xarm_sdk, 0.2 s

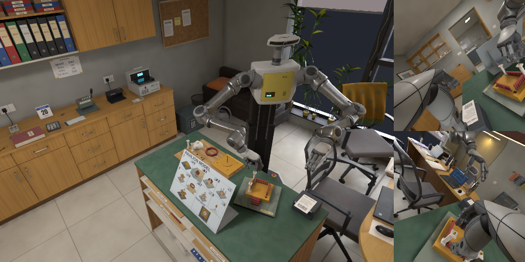R 591 -268 154, 4 7 -100, 46 88 8, 40, tips 14 23 134, 25 79 135, 7 79 135, -11 43 71. L 697 29 232, 28 -31 -91, -62 67 -42, 104, tips 9 10 133, 25 -112 135, 6 -113 135, -11 -113 131. Base. Camera 1665 -641 1183, -83 3 -56, 7 100 -5
right.set_servo_cartesian([590.7, -268.3, 153.6, 175.6, 0.0, 152.4])
right.set_gripper_position(324)
right.move_thumb(14.0, 23.0, 134.2)
right.move_index(25.4, 78.5, 135.1)
right.move_middle(6.5, 78.9, 134.9)
right.move_ring(-10.7, 43.1, 71.0)
left.set_servo_cartesian([696.9, 29.3, 231.6, -155.3, -0.1, -137.2])
left.set_gripper_position(850)
left.move_thumb(8.8, 10.0, 133.1)
left.move_index(24.9, -112.4, 134.9)
left.move_middle(6.5, -112.6, 135.3)
left.move_ring(-11.4, -113.2, 131.3)
base.move(0.0, 0.0, 0.0)

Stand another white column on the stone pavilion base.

right.set_servo_cartesian([579.7, -278.7, 165.5, 175.6, -0.2, 152.5])
right.move_thumb(13.8, 23.9, 133.7)
right.move_index(25.4, 79.3, 134.9)
right.move_middle(6.3, 78.7, 134.7)
right.move_ring(-10.7, 42.7, 71.4)
left.set_servo_cartesian([696.5, 29.1, 231.9, -155.3, -0.1, -137.2])
left.move_thumb(8.8, 9.9, 133.1)
left.move_index(24.9, -112.5, 134.8)
left.move_middle(6.5, -112.5, 135.3)
base.move(-0.1, 0.0, 0.0)
